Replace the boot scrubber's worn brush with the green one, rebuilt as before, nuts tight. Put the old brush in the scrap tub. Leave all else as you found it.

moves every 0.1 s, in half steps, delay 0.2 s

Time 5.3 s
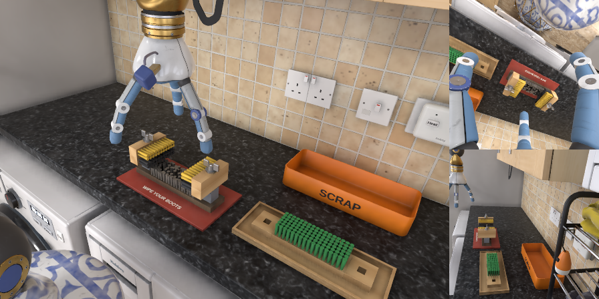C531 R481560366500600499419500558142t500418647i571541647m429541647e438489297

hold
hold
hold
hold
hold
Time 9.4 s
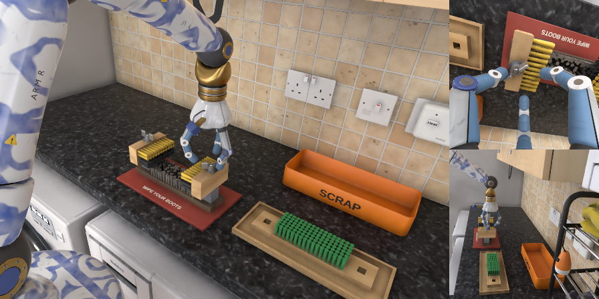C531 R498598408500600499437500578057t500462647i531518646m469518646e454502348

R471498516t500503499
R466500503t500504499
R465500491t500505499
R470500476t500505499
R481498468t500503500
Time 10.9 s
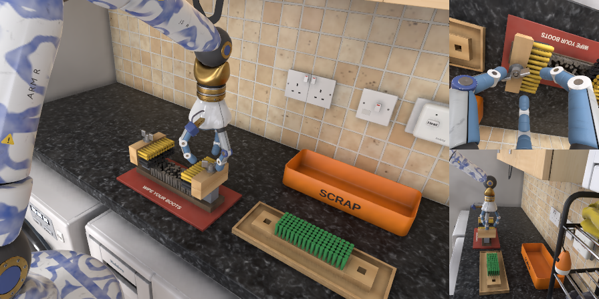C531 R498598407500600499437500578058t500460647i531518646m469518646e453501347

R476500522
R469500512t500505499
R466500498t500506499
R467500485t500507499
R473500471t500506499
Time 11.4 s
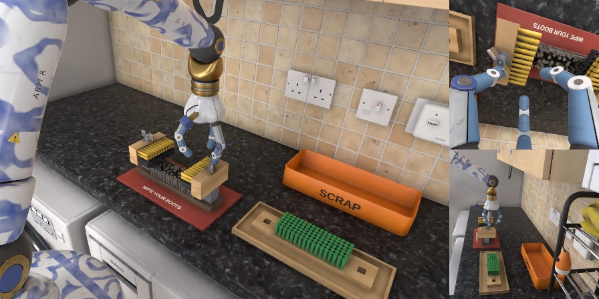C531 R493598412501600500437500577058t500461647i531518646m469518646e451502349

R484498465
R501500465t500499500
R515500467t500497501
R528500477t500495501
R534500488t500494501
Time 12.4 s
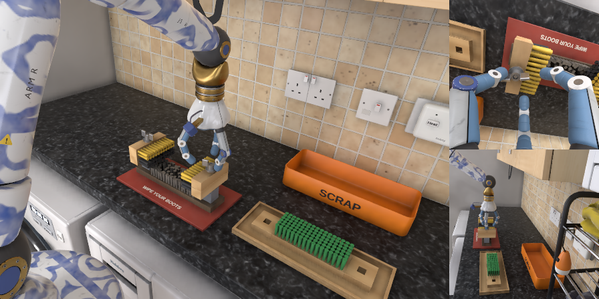C531 R498597406500600499437500578058t500461647i531518646m469518646e453501346

R483500529t500502500
R473500519t500503500
R468500508t500505499
R467498493t500506499
R469500481t500506499
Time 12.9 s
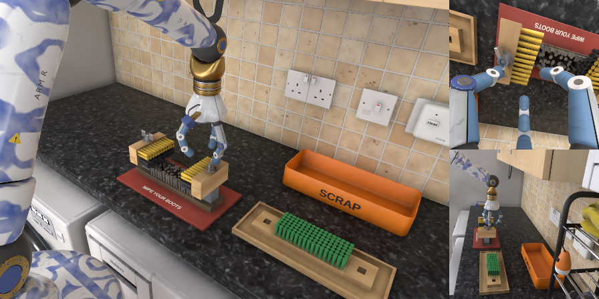C531 R494597412501600500437501578059t500460647i531518646m469518646e452502349

R477500466t500504499
R491500463t500502500
R507500465
R518500470t500497501
R529498481t500495501
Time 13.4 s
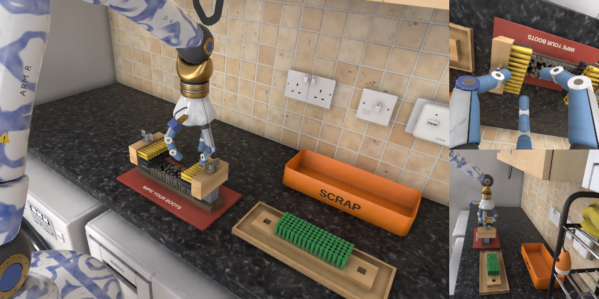C531 R490597405500600500437500577052t500469645i531518646m469518646e450498343

R535500492t500494501
R535500507t500493501
R530500518t500494501
R519500524t500496501e505514524
R507500521t500501500
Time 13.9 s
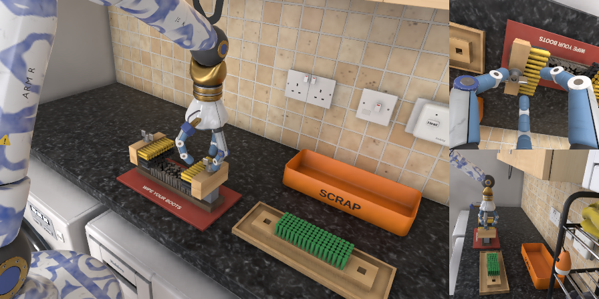C531 R497597405500600500437500578057t500463647i531518646m469518646e453500345

R501500499
R504500476
R504500465
R504500467
R503500480
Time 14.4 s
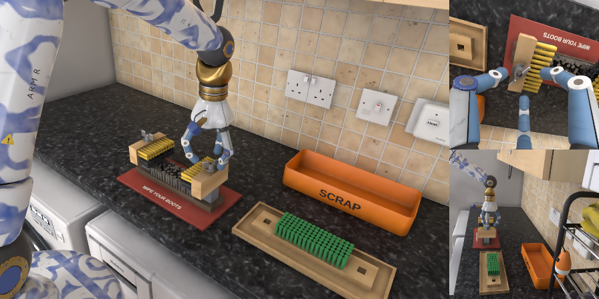C531 R499597403500600500437500578056t500463647i531518646m469518646e453500345

hold
hold
R500500500
R500500500500506500500t500503500i498499500m502499500
R499504499500530500500t500508500i493496500m507496500
R499508499501550501500t500512500i490494500m510494500
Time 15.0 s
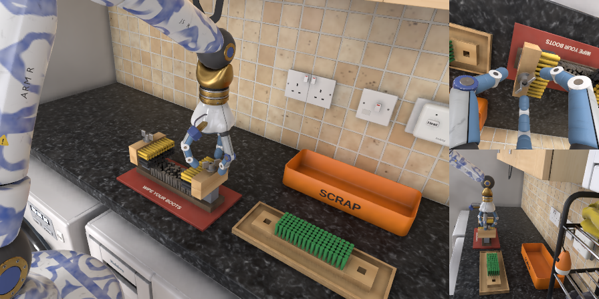C531 R499597400500600500437500578056t500464647i531518646m469518646e453499343

R500506500501538501500t500512500i490494500m510494500
R501500501500516500500t500512500i490494500m510494500
Rt500512500i490494500m510494500
R500500500t500508500i490494500m510494500
Rt500503498i496498498m504498498
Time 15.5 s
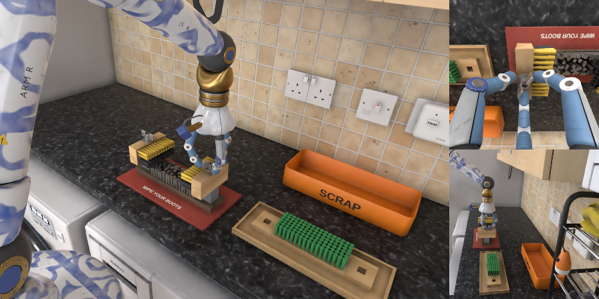C531 R499598400500600500460500592025t500481647i518510647m482510647e452499344

Rt500504496i494496495m506496495
Rt500507496i493494494m507494494
hold
Rt500507497m505494497
Ri494494497
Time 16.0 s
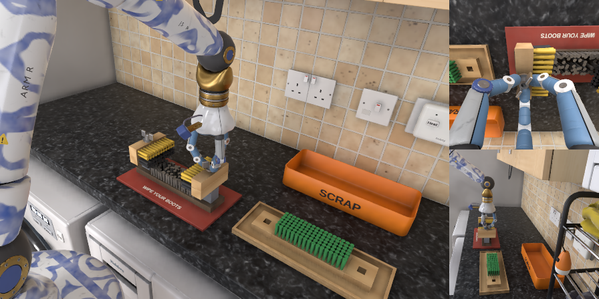C531 R499599400500600500460500592013t500486645i512508645m488508645e452499344

Ri495493497
hold
hold
R500498500500482500500
R499496501500466500500
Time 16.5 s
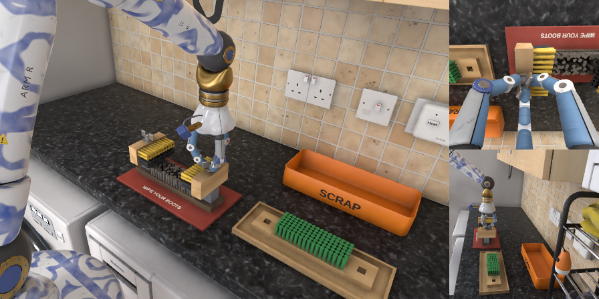C531 R499599400500600500460500591013t500486645i512508645m488508645e452499344

R500496500500460500500
R500494500500458500500
R500492500500462500500i495493496m504493497
R500486500500468500500
R499472499500480500500
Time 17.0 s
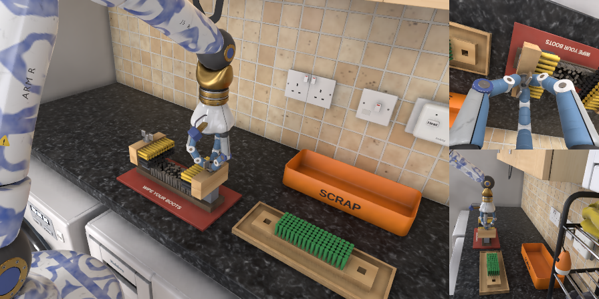C531 R499597401500600500429500570013t500485645i512508645m488508645e453499342

R501464493
R504472479500498500500i496493497m504494497
R508490460500496500500
R512520442500494500500
R513546429497492500500
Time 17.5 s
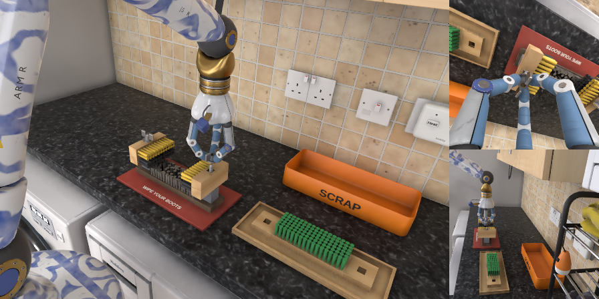C531 R500591396500600500424500565013t500485646i512507645m488507645e452496337

R513564426497492500500
R512572428497494500500
R510572435499494499500i497492497m503494498
R511572446499494499500
R508572460e520514525
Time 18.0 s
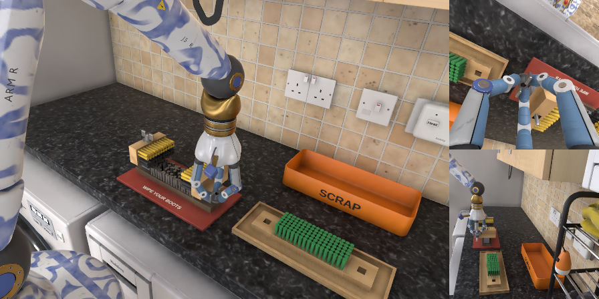C531 R504610376500600499419501559013t500485646i512507645m488507645e455496334

R504568473500498500500
R501556487
R501544493
R500524500
R500506500i497493497m501494498
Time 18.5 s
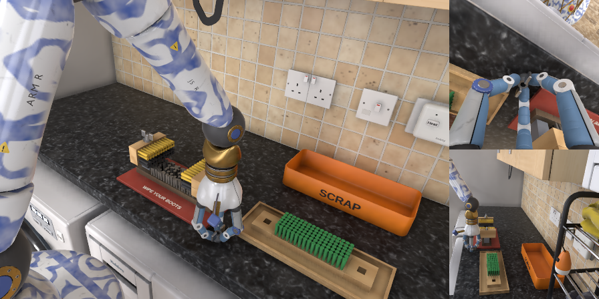C531 R505625371500600499418500558013t500485646i513507645m488507645e462500340

hold
hold
R500500500t500506497i498495498m501496498
Rt500502499i499498499m500499499
Rt500499500i501500500m499500500
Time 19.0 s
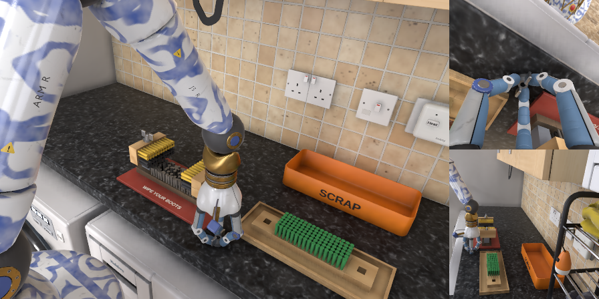C531 R505626371500600499418500558013t500484646i512507645m488506645e462500341

R500496500t500499500i502501500m499501500
R500482500t500499500i502501500m498501500
R500464500t500498499i503501500m497501500
R500446500t500494500i505503501m494503501
R500438500t500489500i511506501m489506501
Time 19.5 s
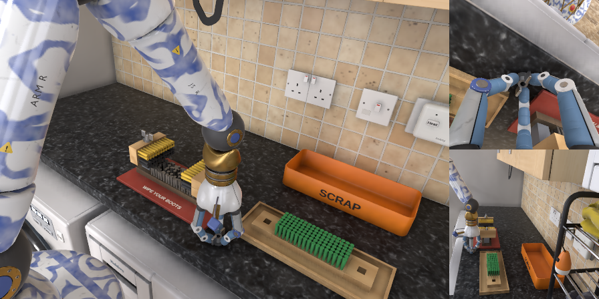C531 R505622371500600499418501558018t500482646i515508645m486508645e460499339

R499434501t500485501i514509501m485509501
R499432501t500483501i517510501m483510501
R499434504t500482500i517510500m483510500
R497434511t500482500i517510500m484510500
R489440531t500482500i517510500m484510500
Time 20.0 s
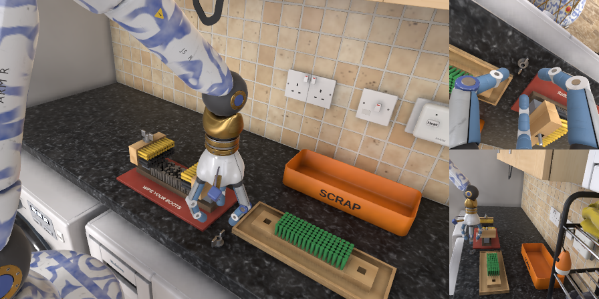C531 R505604371500600499418501558063t500459647i534519647m466519646e453494329

R481446554t500483500i516510500m484510500
R474458572t500483500i516509500m484509500
R471470584t500487500i512507500m487507500
R469482590
R469494590
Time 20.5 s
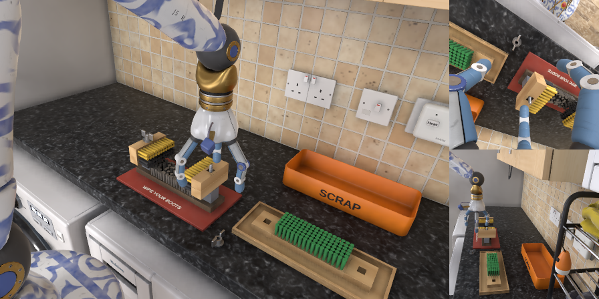C531 R499591386501600499418501558119t500432647i559534647m442534647e451494331

R473512577503500500500
R478526560
R486534534e498514534
R495534514
R499520504
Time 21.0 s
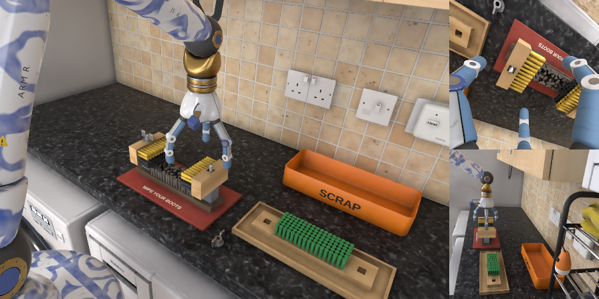C531 R492595404500600499419501558125t500429647i561535647m439535647e451498342

R501506499
hold
hold
R500516500499502501500t500503500i499499500m502499500
R503530500t500509500i494496500m507496500
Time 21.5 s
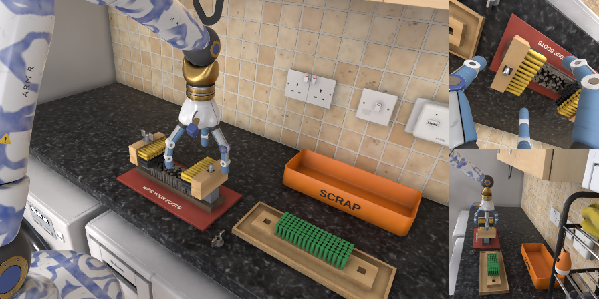C531 R492598405500600500418501558125t500429647i561535647m439535647e451499343

R503530500499500501500t500512500i491495500m510494500
R500518500i491495500m510494500
R499510499t500505500i491495500m510494500
R500506500t500503500i491495500m510494500
Rt500504500i490495500m510494500
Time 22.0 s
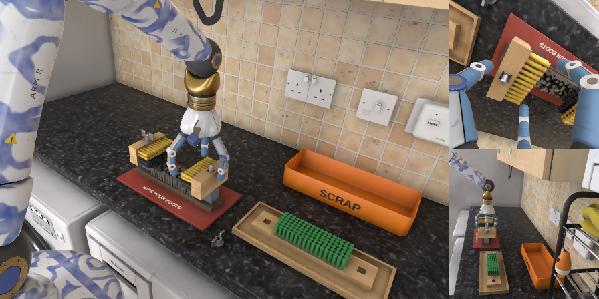C531 R492604405499600498419500558097t500442647i549528647m452527647e453501346

Rt500507500i490494500m510494500
Rt500508500i490494500m510494500
R500500500t500508500i490494500m511494500
Rt500496500i489494500m498501500
Ri489493499
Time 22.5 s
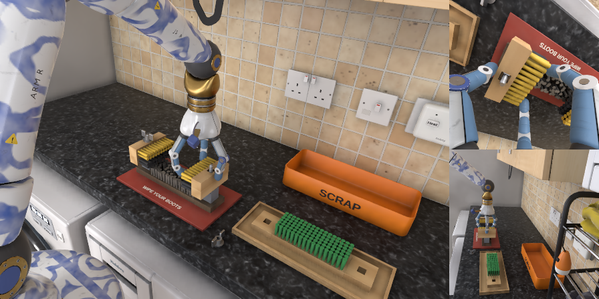C531 R492604405499600499419500558075t500448647i537523647m465522647e453501347

Rt500501499i499497499m502497499
Rt500507499i496495498m510493498
Rt500512499i491493496m515490496
Rt500513499i487490495m515489496
R501496499t500513499m510491497
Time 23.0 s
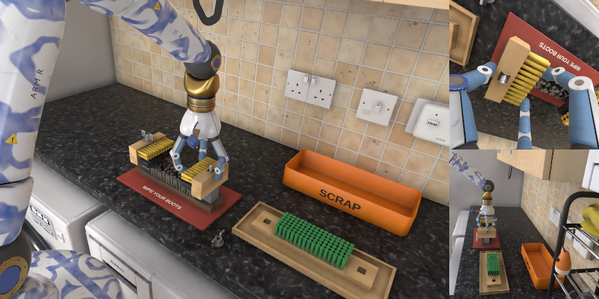C531 R492604405499600499419500558069t500447646i530521646m469521646e453501347

R501480499t500515499i491489497m507490498
R501460499i494488498m505490498
R501442499t500514499i493490498m509490497
R503434500
R504438507
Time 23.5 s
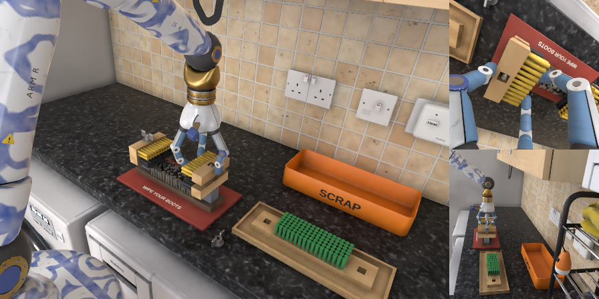C531 R492597405499600499419500558062t500447647i525520645m474520645e452499344

R510450515
R523476531499500499500
R536502546
R546528559500502497500
R552544564500502497500
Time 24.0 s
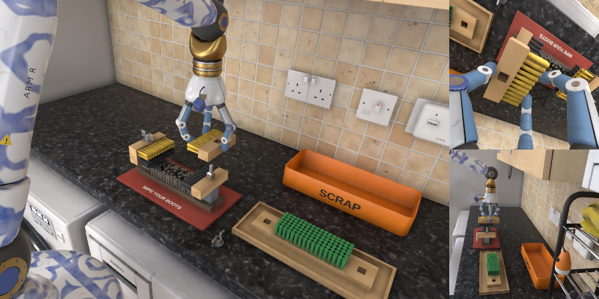C531 R497587411500600498419501558061t500447647i524519645m476519645e454501347

R550554566500502497500
R550560566500502497500
R547560560501500496500
R543562553501500496500
R535564545
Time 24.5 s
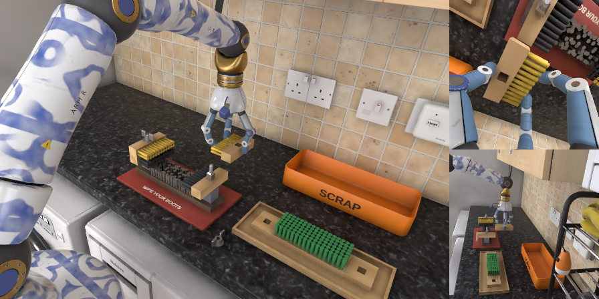C531 R510601428502600497420503559061t500447647i524519645m476519645e465518364

R526566536500502497500
R517566522e510552530
R510562513
R504552504
R501538501
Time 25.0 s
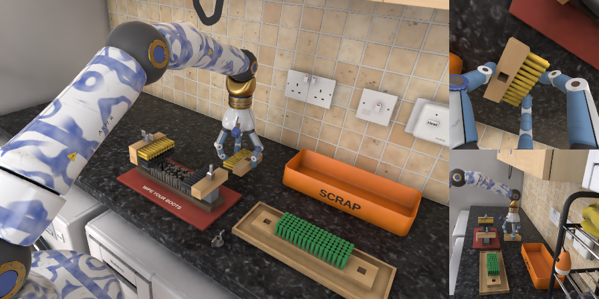C531 R516619436503600496420505560061t500447647i524519645m476519645e470534374

R500522500
hold
hold
Ri494490497m505490497
Rt500511499i495493498m505494498
R500500500t500504500i499498500m501497500
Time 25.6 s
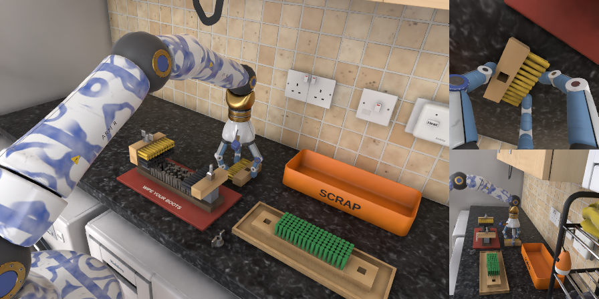C531 R517624436503600497420505560061t500446647i524519645m476520645e470536374

R500502500t500499500i501500500m499500500
Rt500499500i501500500m499500500
R500496497t500499500i502501500m498501500
R500480497t500498500i503501500m497501500
R500462500t500495500i508503500m492503500
R500444500t500490500i518507501m482507501
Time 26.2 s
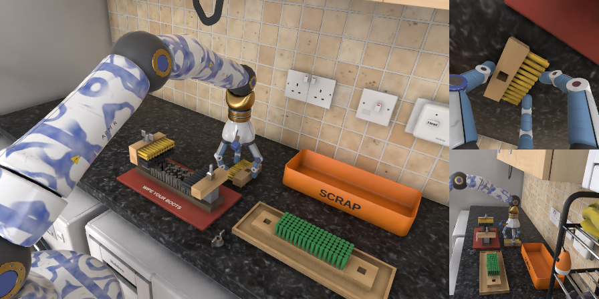C531 R517623436503600497420505560066t500443647i526521646m474521645e470535374

R496436496t500486500i524510501m476510501
R486436480t500483500i524510501m476510501
R473446462501498501500i519509500m481509500
R458458445t500493499i512505499
R447470431500498503500t500498500m494503499
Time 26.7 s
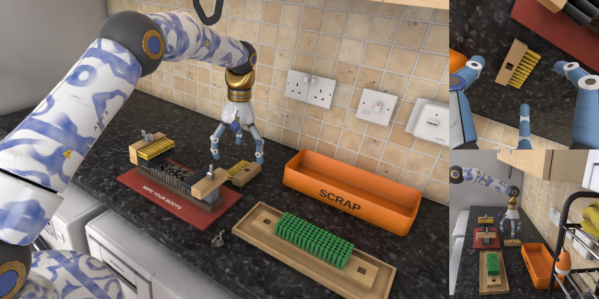C531 R514608432503600498420504560121t500423647i555533647m445533647e467524368

R440482424501498504500t500501500
R438490420t500504500e457430438
R441494423501498504500t500505500e458442443
R444498429t500505500e467454445
R458504445t500504500
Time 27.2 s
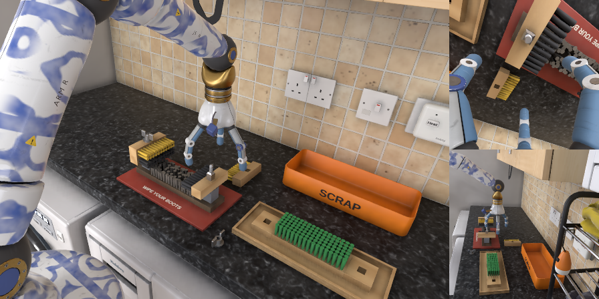C531 R498603413501600500419501558128t500425647i561535646m439536646e456505352

R473506465499500501500
R487504485
hold
hold
hold
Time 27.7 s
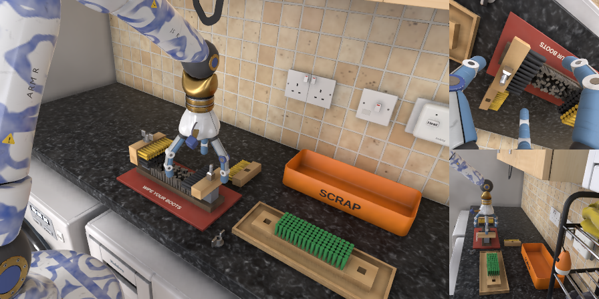C531 R492604405501600500419500558126t500429647i561535646m439536646e452500345

R501516501499500501500t500505500i495497500m505496500
R501530504496500501500t500510500i490494500m510494500
R501530504496500501500t500510500i489494500m511493500
R499520501t500508500i489494500m511494500
R499510499t500505500i489494500m511494500
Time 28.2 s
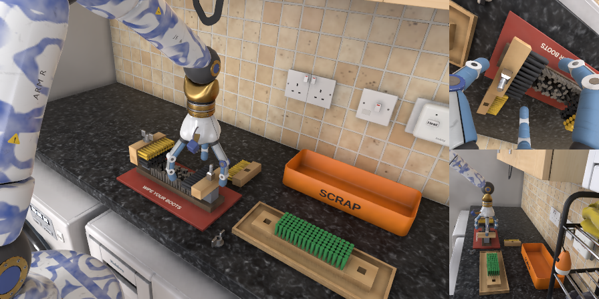C531 R492609405500600498419501558107t500438647i553530646m447530646e454502349

R500506500t500505500i489494500m511494500
Rt500506500i489494500m511494500
Rt500508500i490494500m510494500
Rt500509500i490494500m510494500
Rt500497500i501500500m510494500
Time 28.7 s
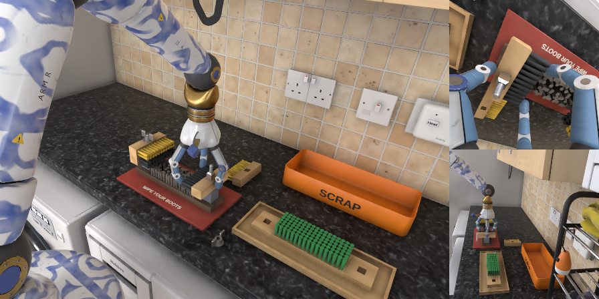C531 R492610405499600498419501558077t500446647i537522647m463522646e454503350

Rt500503500i498497499m502497499
Rt500509499i493493498m504495498
Rt500514499i487491497m507492497
Ri489491497
Rt500516498i491490497m510490497
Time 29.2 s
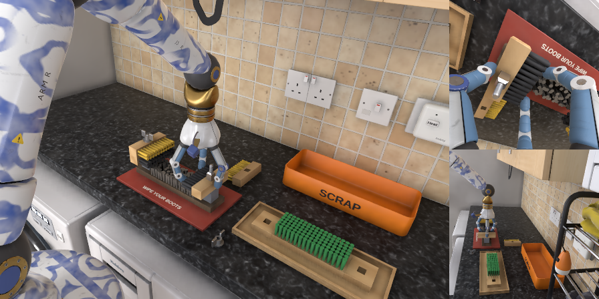C531 R492610405499600498419501558069t500447647i531520646m469520646e454503350

Ri494489497m508490497
R501496499t500514499i495489498m507489498
R501478499
R501458499i490491497m510491497
R500440497
R500428500
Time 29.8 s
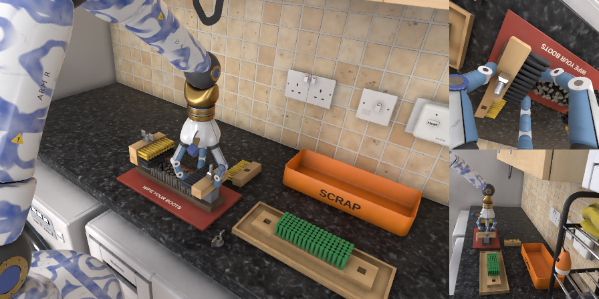C531 R492607405499600498419501558066t500447646i529520646m471520646e453501348

R500422500i494490497m505491497
R496424501
R479436513
R459450525i497490498m503490498
R438470535
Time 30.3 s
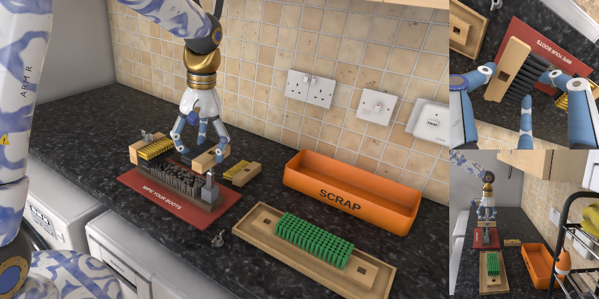C531 R490587406500600498419501558062t500447647i525520645m475520645e450497341

R420486542499500499500
R410500549
R405508552
R405512552500500500500i497489498m503490498e466514532
R405514552
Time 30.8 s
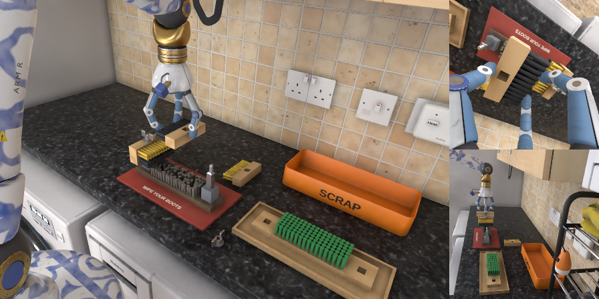C531 R472583416501600497419502558062t500447647i525519645m475519645e444498344

R403514554500500500500
R406512554i498489498m502489498
R406512551501500499500
R407516549500500497500
R413522546
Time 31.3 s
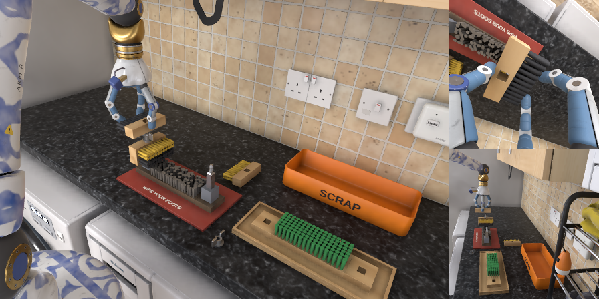C531 R446587430502600496419503558062t500446647i525519645m474519645e435504355

R421528543
R435540535i499489498m501490498
R452552526
R475562514
R493564504i494493498m506493498
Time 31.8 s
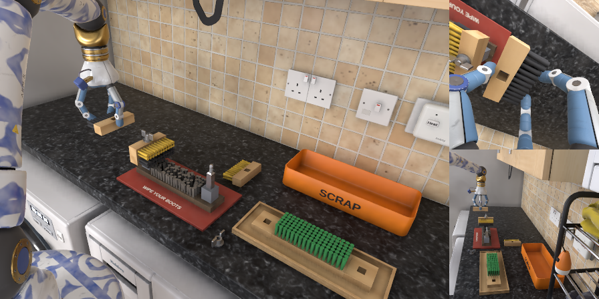C531 R424597442503600496419505559062t500446647i526518645m475518645e428514365

R500564500
R500566500
R501568499
R501562499e489522517
R501554499e489520514
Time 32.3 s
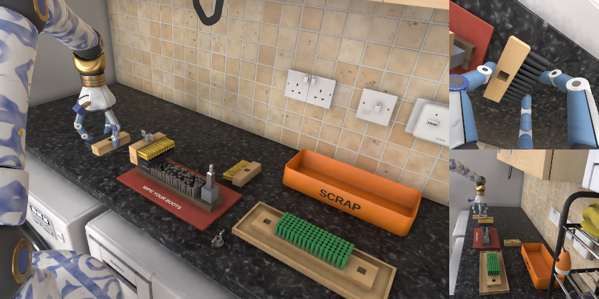C531 R422613443503600496419505558062t500446647i525519645m475519645e427519370

R500542500e494516511
R501522499e499510507
R500506500i495491498m504491498e500502503
hold
Ri495492498m505492498
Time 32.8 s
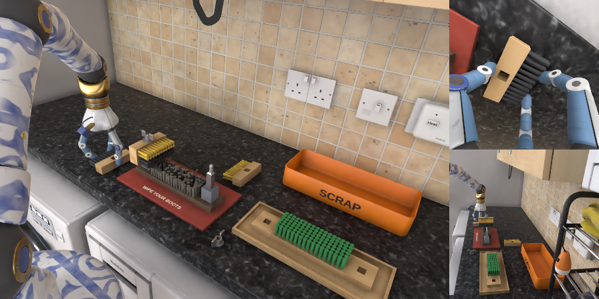C531 R423625443503600496419504558061t500446647i525519645m476519645e425523373

R501500499t500512499i496494498m504494498
Rt500504500i499498500m501498500
R500502500t500499500i501500500m499500500
Rt500499500m499500500
R500496500t500498500i502501500m498501500
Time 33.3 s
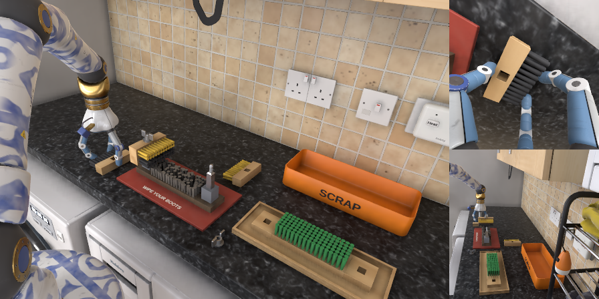C531 R423625442503600496419504559062t500445647i525520646m475520645e426523373

R500478500t500498500i503501500m497501500
R500458500t500495500i508503500m492503500
R500440497t500490500i518507501m482507501
R501430499t500486500i524510501m476510501
R503426500t500491500m481508501
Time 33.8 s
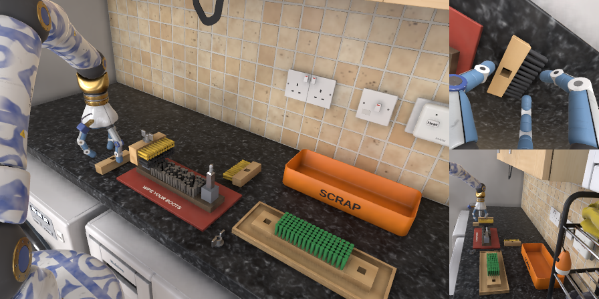C531 R423619443503600496419504559074t500440647i531522646m469522645e426520371

R507428496t500498500i511505500
R527436484t500503500m495502500
R549444472t500504500i502500500
R570460459500500500500t500504500m499500500
R583472452t500504500
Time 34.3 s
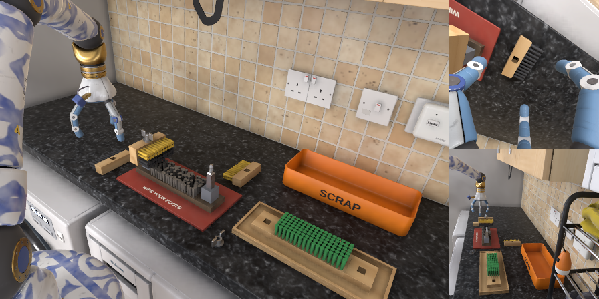C531 R428599439503600497419504559111t500432647i553531647m447531647e430511363

R591482446500500500500t500504500
R597488444t500503500
R598492445500500500500
R598492445
R597492444500500500500
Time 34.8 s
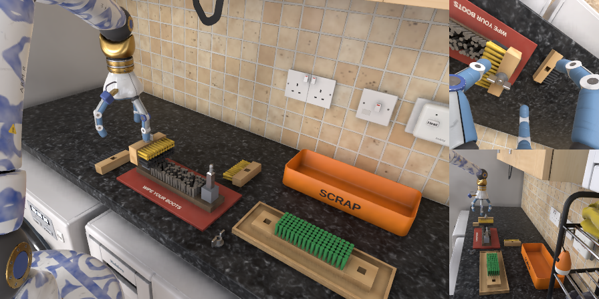C531 R450594427502600498419503558108t500437647i553531647m447531647e439502351

R597490444501500501500e524484467
R597490444
R597492444
R597496446500500500500
R593504448
